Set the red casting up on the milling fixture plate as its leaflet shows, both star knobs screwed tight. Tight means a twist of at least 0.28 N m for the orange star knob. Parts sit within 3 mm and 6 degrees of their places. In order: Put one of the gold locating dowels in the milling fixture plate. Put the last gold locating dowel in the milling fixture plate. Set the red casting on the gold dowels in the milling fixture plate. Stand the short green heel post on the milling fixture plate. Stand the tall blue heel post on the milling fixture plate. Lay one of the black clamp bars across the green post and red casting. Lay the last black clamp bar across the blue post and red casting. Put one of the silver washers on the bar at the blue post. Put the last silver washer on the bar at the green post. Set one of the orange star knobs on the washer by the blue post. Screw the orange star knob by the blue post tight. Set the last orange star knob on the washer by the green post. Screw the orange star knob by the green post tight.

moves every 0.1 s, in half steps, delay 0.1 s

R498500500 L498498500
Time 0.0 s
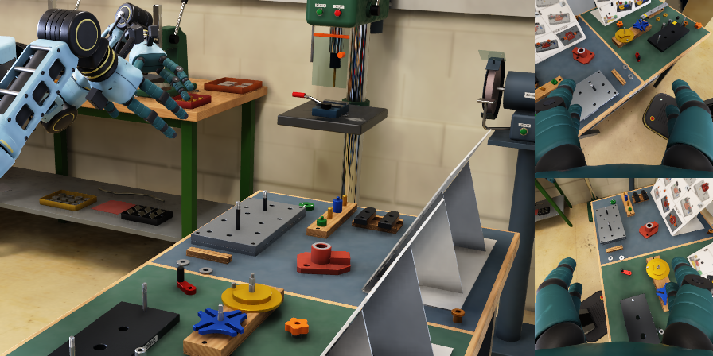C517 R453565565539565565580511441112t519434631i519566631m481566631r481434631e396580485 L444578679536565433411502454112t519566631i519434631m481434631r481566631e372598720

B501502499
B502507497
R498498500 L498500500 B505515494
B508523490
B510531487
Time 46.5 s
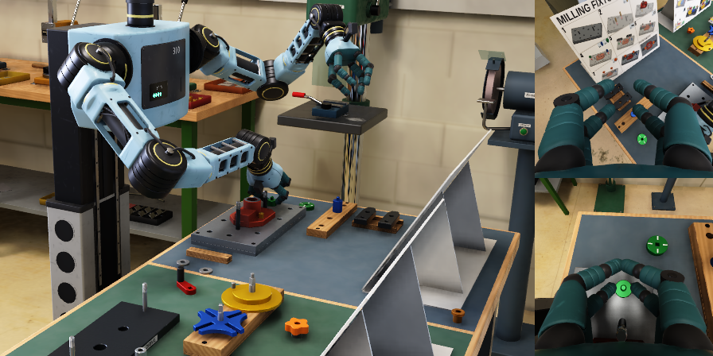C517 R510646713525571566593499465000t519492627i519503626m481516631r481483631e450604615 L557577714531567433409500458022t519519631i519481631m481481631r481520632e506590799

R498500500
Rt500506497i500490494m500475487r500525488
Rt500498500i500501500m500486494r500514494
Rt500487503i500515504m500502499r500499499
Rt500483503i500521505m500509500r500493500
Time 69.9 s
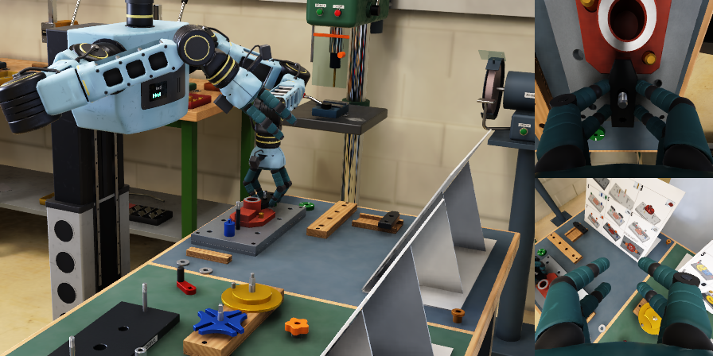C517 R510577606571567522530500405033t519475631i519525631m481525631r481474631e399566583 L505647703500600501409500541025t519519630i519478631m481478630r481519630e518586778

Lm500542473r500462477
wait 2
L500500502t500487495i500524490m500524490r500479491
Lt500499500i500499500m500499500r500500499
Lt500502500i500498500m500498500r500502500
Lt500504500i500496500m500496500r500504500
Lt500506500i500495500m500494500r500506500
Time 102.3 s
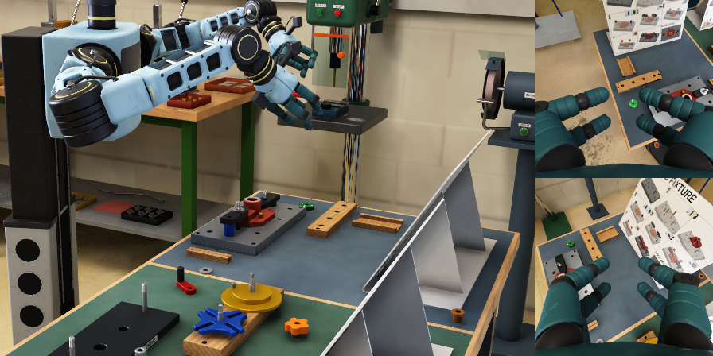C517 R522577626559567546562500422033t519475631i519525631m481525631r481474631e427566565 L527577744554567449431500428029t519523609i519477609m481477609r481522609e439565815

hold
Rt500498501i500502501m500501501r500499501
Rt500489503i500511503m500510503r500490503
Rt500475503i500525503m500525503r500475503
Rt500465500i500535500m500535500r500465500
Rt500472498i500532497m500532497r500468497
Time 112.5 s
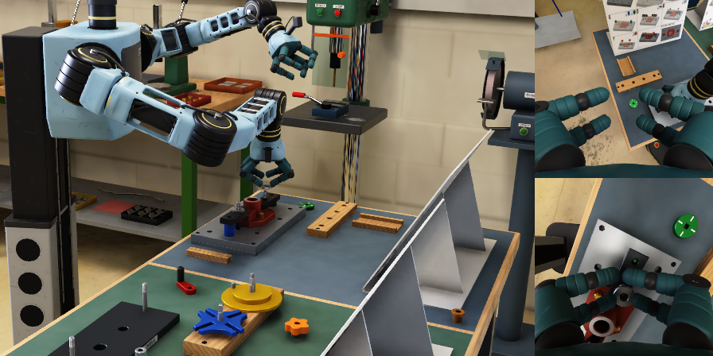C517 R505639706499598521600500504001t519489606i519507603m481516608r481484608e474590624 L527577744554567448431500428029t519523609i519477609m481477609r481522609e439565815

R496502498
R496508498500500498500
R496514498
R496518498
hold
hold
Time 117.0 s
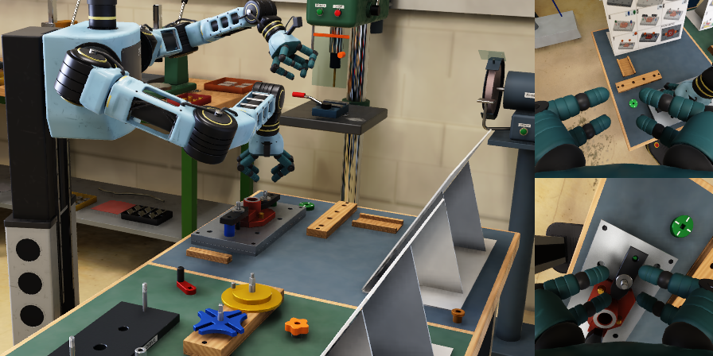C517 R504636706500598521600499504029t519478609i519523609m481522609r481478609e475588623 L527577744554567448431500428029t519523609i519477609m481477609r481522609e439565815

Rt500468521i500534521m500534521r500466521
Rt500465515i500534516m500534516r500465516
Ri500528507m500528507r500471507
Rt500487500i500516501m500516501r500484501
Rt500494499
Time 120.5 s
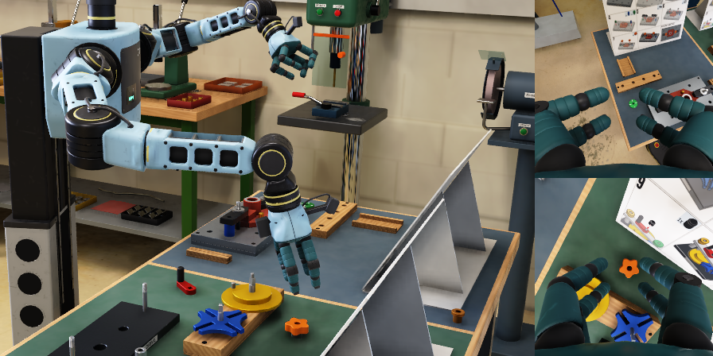C517 R520635554520598501515498401037t519473631i519527631m481527631r481473631e431576567 L527577744554567449431500428029t519523609i519477609m481477609r481522609e439565815

R493550488498516536500
hold
R498508504
hold
hold
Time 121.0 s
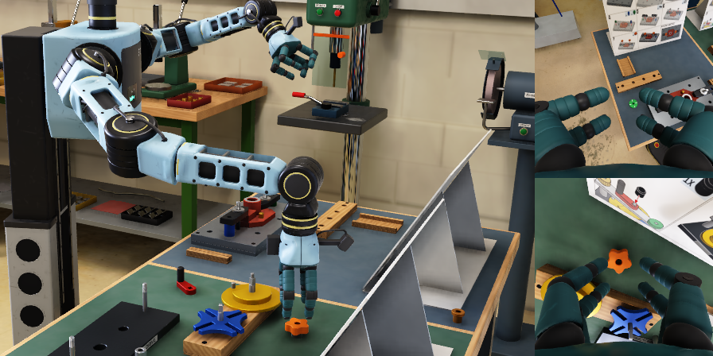C517 R518643551500600500506500400037t519473631i519527631m481527631r481473631e445581574 L527577744554567449431500428029t519523609i519477609m481477609r481522609e439565815

hold
R502512508
R503526514500498500500
R503540516
R501546512
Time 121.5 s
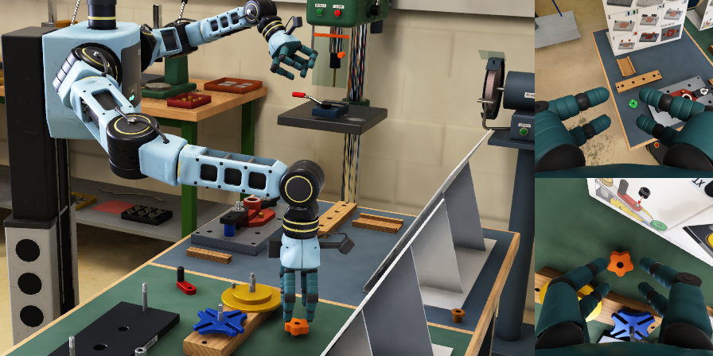C517 R519646552500600500507500400037t519473631i519527631m481527631r481473631e446582575 L527577744554567449431500428029t519523609i519477609m481477609r481522609e439565815

R500544506500498500500
R498536502t500505500i500495500m500495500r500505500
R498522502t500509500
R498510500t500504500i500495500m500495500r500505500
Rt500504500i500495500m500494500r500505500
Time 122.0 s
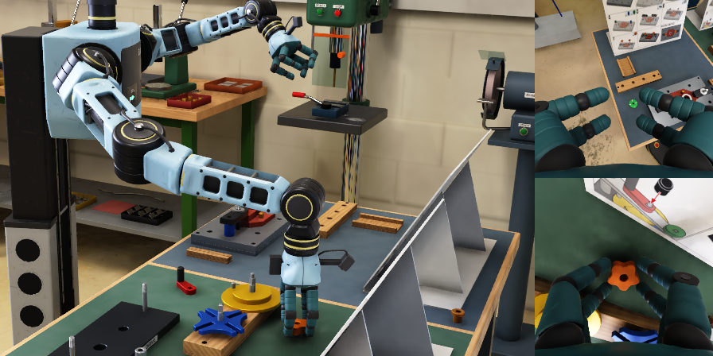C517 R519653553500600500508500400028t519479631i519523631m481523631r481477631e448585577 L527577744554567449431500428029t519523609i519477609m481477609r481522609e439565815

Rt500503500i500495500m500495500r500505500
Rt500501500i500498500m500498500r500501500
Rt500508497i500487495m500487495r500513495
Rt500515494i500476489m500477490r500522490
Rt500512495i500482492m500484493r500516493
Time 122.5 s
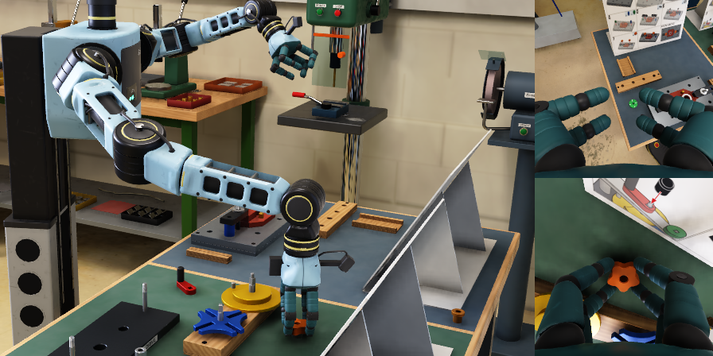C517 R519654553500600500508500400020t519482630i519518631m481515630r481485629e448585577 L527577744554567449431500428029t519523609i519477609m481477609r481522609e439565815

Rt500513495i500480491r500512495
Rt500514495i500477490m500489495r500513495
Rt500515494i500476489m500488494r500514494
R498494502i500477490m500489496r500513495
R496470502500498498500t500514495m500490496r500512495
R498442502498494492500
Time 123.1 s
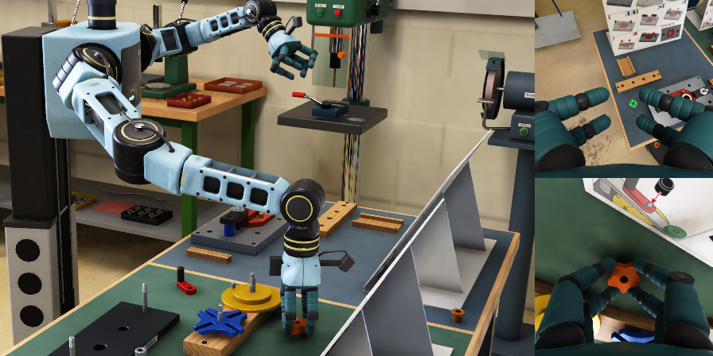C517 R519653553500600500508500400019t519483630i519518630m481511628r481489628e448585577 L527577744554567449431500428029t519523609i519477609m481477609r481522609e439565815

R498416508497482474500t500513496i500478491m500491497r500510496
R497404518494468458500t500514495i500477490m500490496r500512495
R498402536493458444500t500515494i500475488m500488495r500513494
R501408554491452437500m500488494
R508422577491448435500t500513495i500477490m500491496r500511495
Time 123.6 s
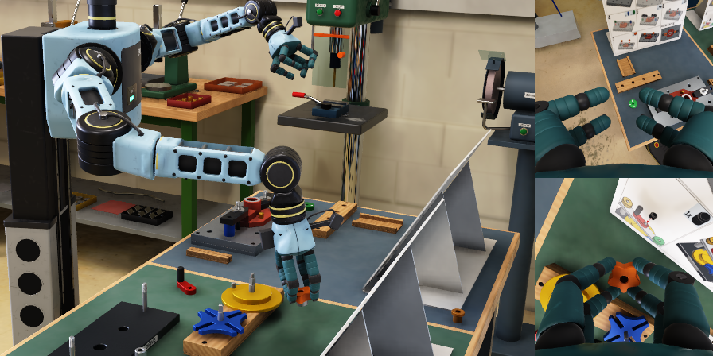C517 R520638555523597498523492403019t519483630i519518630m481510628r481490628e434579569 L527577744554567448431500428029t519523609i519477609m481477609r481522609e439565815

R515438595491446437500t499512495i500479491m500493497r500509496
R520456611493444438500i500480492m500495498r500508497
R522472621495444440500t499511496m500496498r500507497
R525484633495440450500t500511496i500481492r500506497
R527490644492438460500i500480492
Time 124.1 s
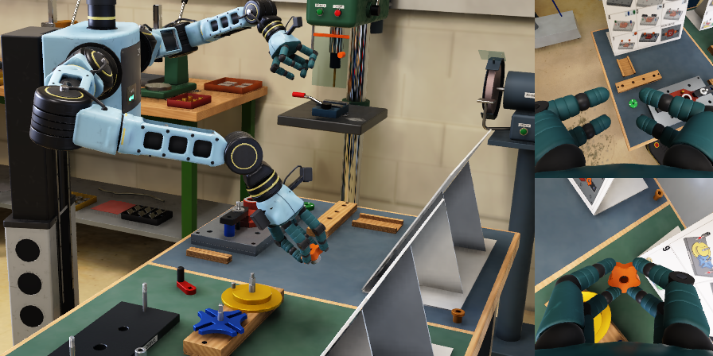C517 R525627575560580507549471418019t518483630i519518631m481510628r481490628e418568563 L527577744554567449431500428029t519523609i519477609m481477609r481522609e439565815

R530496652487436473500i500479491
R530498658483434481500
R522498661481434487500t500513495i500477490m500492497r500509496e557556517
R510498661481432489500t500512496i500480491m500494498r500507497e557548519
R488498660483432489500t500511496i500481492m500495498r500506498e545538516
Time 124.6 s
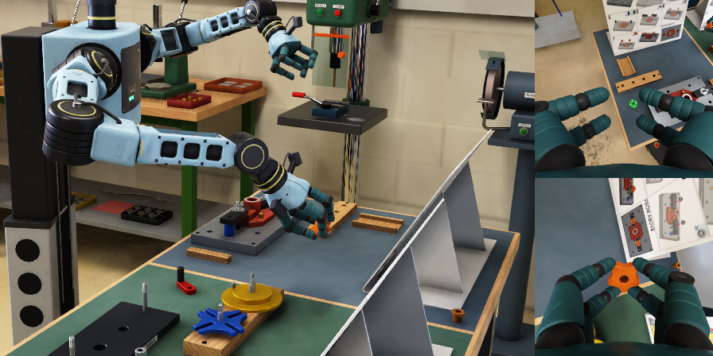C517 R531626605564571528573455448019t519483630i519518630m481511629r481489628e422574565 L527577744554567449431500428029t519523609i519477609m481477609r481522609e439565815

R466498654485432489500t500512495i500479490m500492497r500508496
R442498649487432489500t499514495i500477490m500490496r500511495
R425498638486432493500t499514494i500476488m500489495r500513494
R414496624478434505500i500475488m500488495
R408496611467436516500i500476489m500489495
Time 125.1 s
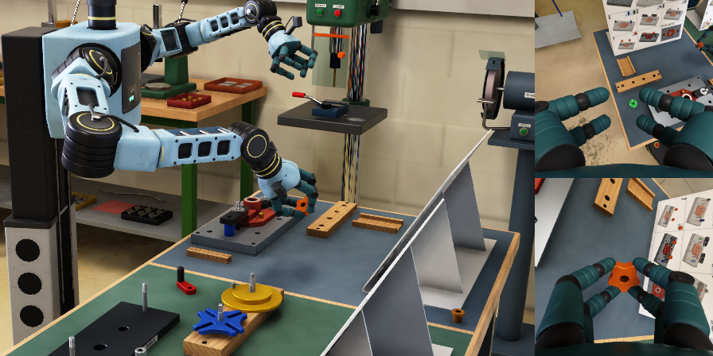C517 R522626635552572547584446491019t519483630i519518630m481512629r481489628e429580567 L527577744554567449431500428029t519523609i519477609m481477609r481522609e439565815

R409496599457440526500t500515494i500475488m500488495
R409496590448442529500
R412496584444446529500
R414496580440448529500
R416496578439448527500
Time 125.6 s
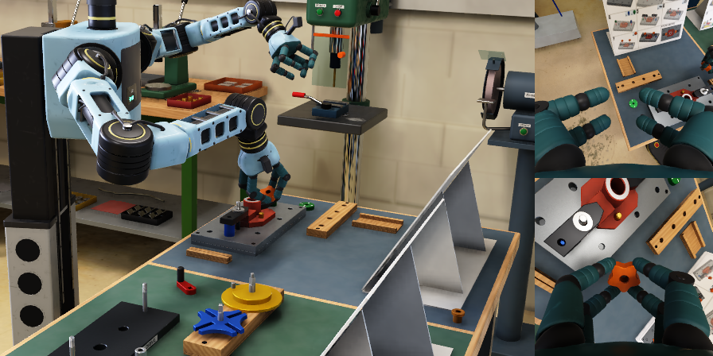C517 R504626654521591537585465539019t519483630i519518630m481511629r481488628e442585574 L527577744554567449431500428029t519523609i519477609m481477609r481522609e439565815

R420500574439450525500
R435508559445458519500
R452516544455466514500e576492582
R473516523472480509500e545488550
R486510509
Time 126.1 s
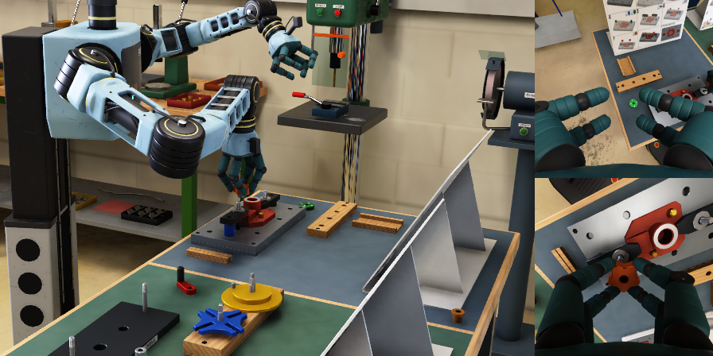C517 R490628666501600504571496571019t519483630i519518630m481511629r481488628e462586591 L527577744554567449431500428029t519523609i519477609m481477609r481522609e439565815

Rt499513495i501478490m501491497r501511495
Rt499510497i501482493m501496499r501506498
hold
Rt500510496i501481492
Rm501496498
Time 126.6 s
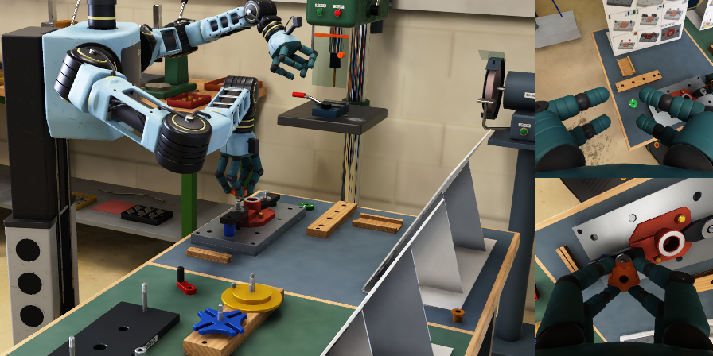C517 R489629666500600500569500572019t519483630i519518630m481512629r481488629e465585595 L527577744554567449431500428029t519523609i519477609m481477609r481522609e439565815

Ri501482492
R498500500r501506497
Ri501481492m501495498r501507497
Rt499511496i501480491m501494498r501508496
Rt499512496i501479491m501493498r501509497
Rm501493497r501509496
Rm501493497r501509496
hold
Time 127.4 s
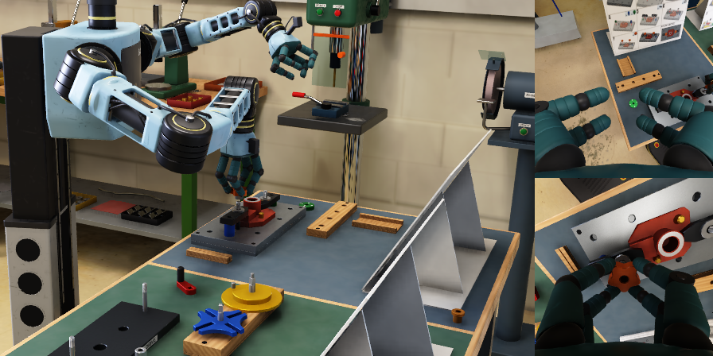C517 R490629667500600500569500572019t518483630i519518630m481512629r481488629e465585595 L527577744554567449431500428029t519523609i519477609m481477609r481522609e439565815

R496502498i501480491m501494498r501507497
R494504496
R494510494
R494514494
R496516496
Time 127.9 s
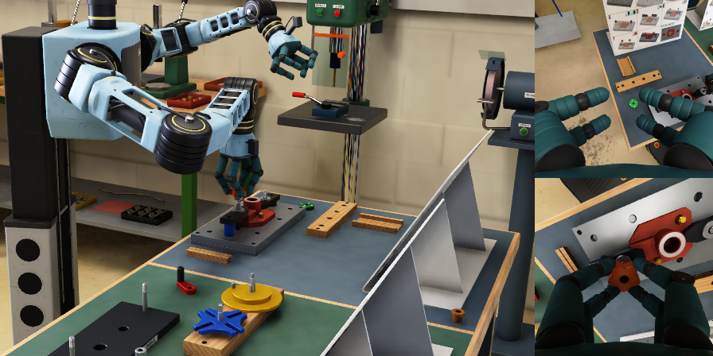C517 R489630666500600500569500572019t518483630i519518630m481512629r481488629e465585594 L527577744554567448431500428029t519523609i519477609m481477609r481522609e439565815

hold
hold
hold
Rt500511496i501480491m501495498
hold
hold
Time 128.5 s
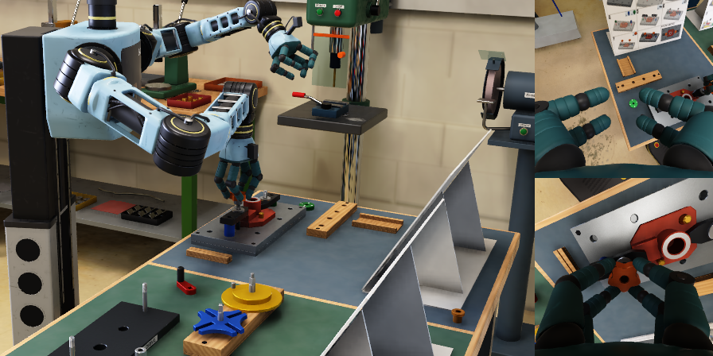C517 R489632666500600500569500572019t519483630i519518630m481512629r481488629e464586594 L527577744554567448431500428029t519523609i519477609m481477609r481522609e439565815

R498504500
R498510500
R498512498
R496512498
hold
hold
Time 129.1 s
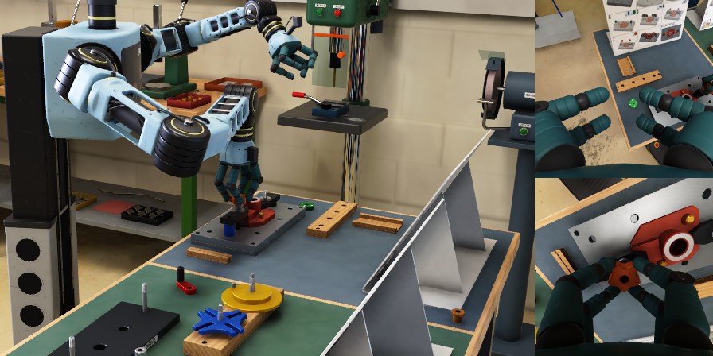C517 R489634666500600500569500572019t519483630i519518630m481512629r481488629e464587594 L527577744554567449431500428029t519523609i519477609m481477609r481522609e439565815

Rt500513495i501477489m501492497r501510496
Rt500515494i501474487m501489496r501513494
Rt500517492i501472485m501486494r501515492
Rt500517493
R496502500500524500500t499524488i501462476m501475487r501526485
R496500500500568500500t499527485i500458470m501470482r501530480
R496500500500610500500
R496500500500638500500
R498500500500650500500t500527485
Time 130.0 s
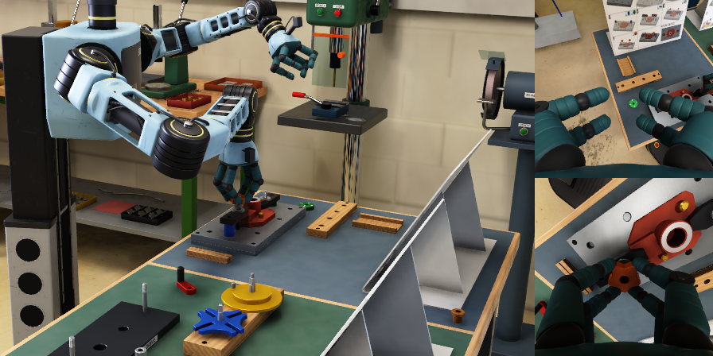C517 R489634666500600500586500552018t519484629i519518630m481511629r481490628e464588594 L527577744554567449431500428029t519523609i519477609m481477609r481522609e439565815

R498500498500654500500
R498500498500654500500e498510504
R498500498500654500500
R498500498500652500500e498504500
R496500498500652498500e500498500
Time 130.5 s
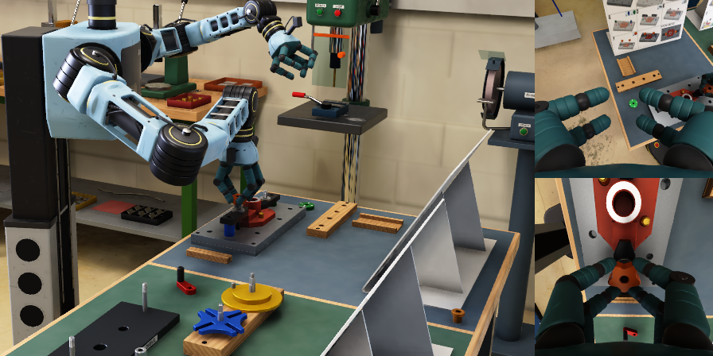C517 R489634666500600500588500453018t519484629i519518630m481511629r481490628e463591595 L527577744554567448431500428029t519523609i519477609m481477609r481522609e439565815

R496498498500652498500
R496498498502652498500e502494500
R496498498502652500500
R496498498502652500500
R496500498502654500500e502498500
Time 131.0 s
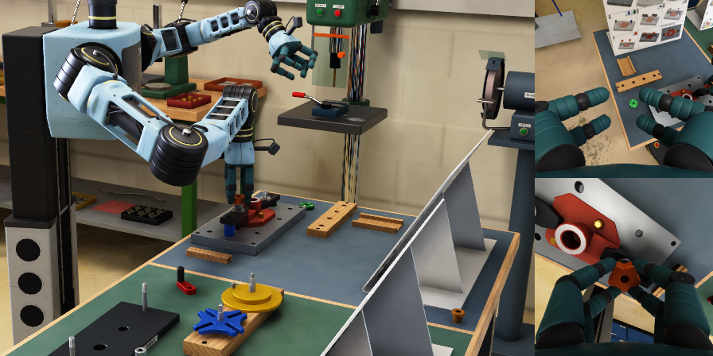C517 R489634666500600500505500400018t519484629i519518630m481511629r481490628e463591595 L528577744554567448431500428029t519523609i519477609m481477609r481522609e439565815

R496500498500654500500
R496498498500654500500
R496498498500652500500e500498500
R496498498500652498500e502496502
R496500498500652498500
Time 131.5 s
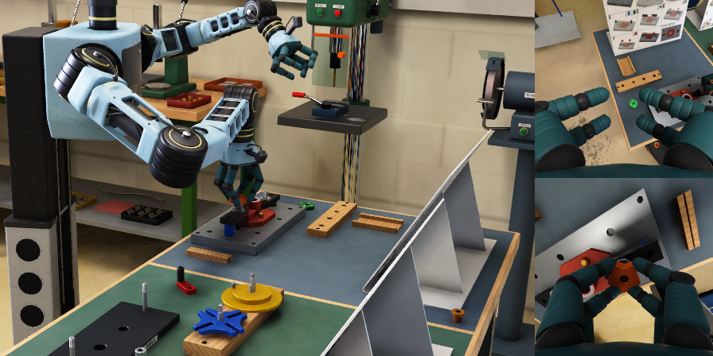C517 R489634666500600500416500446018t519484629i519518630m481511629r481490628e462592596 L528577744554567448431500428029t519523609i519477609m481477609r481522609e439565815

R496500498500652498500e502494498
R496498498500652500500
R496498498500654500500e500502500
R496498498500654500500e502498500
R496500498500654500500
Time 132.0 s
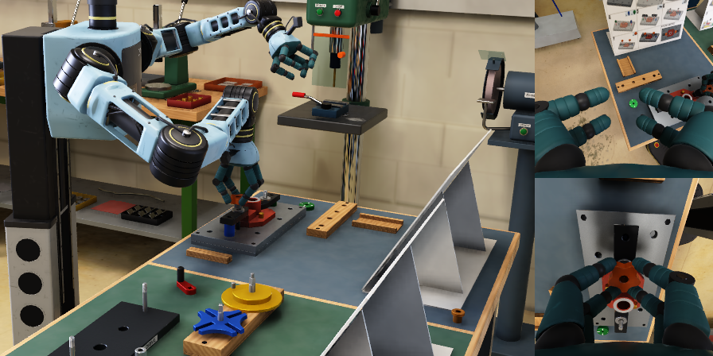C517 R489634666500600500411500545018t519484629i519518630m481511629r481490628e462592595 L527577744554567449431500428029t519523609i519477609m481477609r481522609e439565815

R496498498500652500500
R496500498500628500500t499515494i501476489m501485493r501516492
R496500498500584500500t500499500i500499500m500499500r500499500
Rt500498500i500502500m500502500r500498500
R496500500t500496500i500504500m500504500r500496500
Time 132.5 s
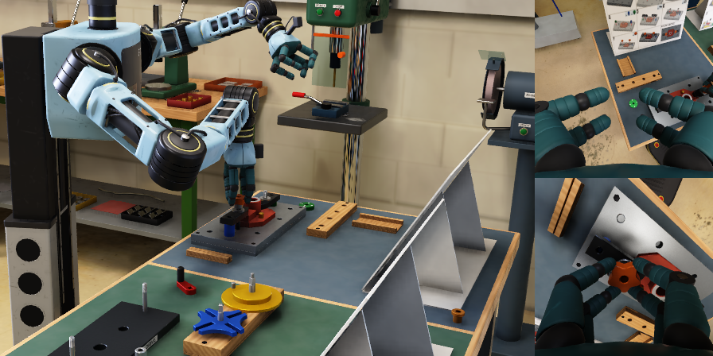C517 R489634666500600500483500599019t519483629i519518630m481512629r481489628e462594596 L527577744554567448431500428029t519523609i519477609m481477609r481522609e439565815

Rt500491500i500509500m500513500r500488501
Rt500489501i500511500m500516501r500484502
Rt500492501i500507500m500516501r500482502
Rt500497501m500508501r500490501
R498498498500492500500i500500501m500502501r500497501
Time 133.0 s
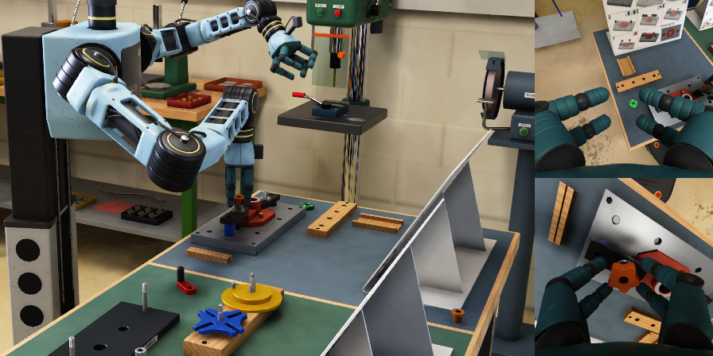C517 R489634666500600500490500599041t519471630i519529630m481526630r481474630e462594596 L527577744554567449431500428029t519523609i519477609m481477609r481522609e439565815

R498498498500458500500
R498498498500416500500
R498500498500382500500
R498500498500366500500
R498500498500362500500
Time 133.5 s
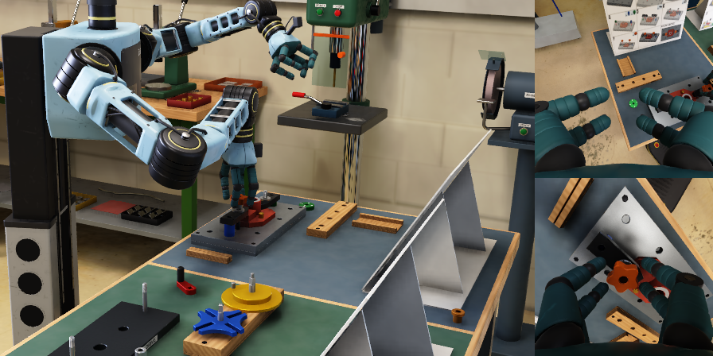C517 R489634666500600500456500590041t519471631i519529631m481528631r481471631e462592596 L527577744554567448431500428029t519523609i519477609m481477609r481522609e439565815

R498498498500362500500
R498498498500360500500
R498498498500360500500
R498498500502360500500
R498500500500360500500
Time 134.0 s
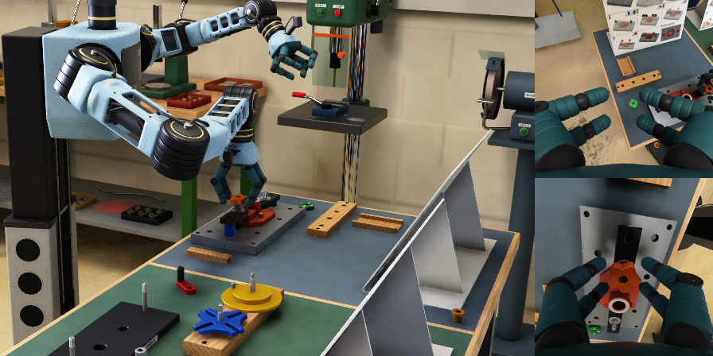C517 R489634666500600500401500517041t519471631i519529631m481528631r481471631e464588594 L527577744554567449431500428029t519523609i519477609m481477609r481522609e439565815

R498500498500360500500
R498500498500360500500
R498498498500360500500
R498498498502360500500
R498498498500360500500
